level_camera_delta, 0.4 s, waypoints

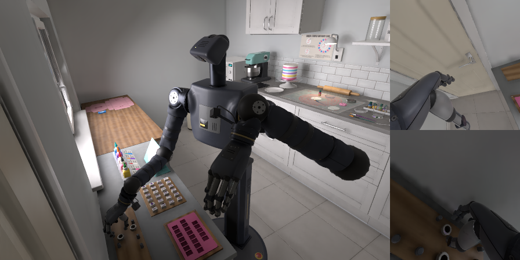R -398 804 681, 0 100 0, -86 0 -51, 40, tips 15 19 124, 23 74 125, 7 74 125, -10 40 66, -22 39 59. L 44 386 424, 0 100 0, 67 0 74, 96, tips 15 12 123, 21 -106 124, 4 -106 125, -13 -107 122, -28 -104 102. Base. Camera 860, -3 44 90, 100 7 0

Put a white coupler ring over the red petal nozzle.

R501532501500500500490t500505500i500495500m500494500r500500499l500500500 L500500500 B500500500
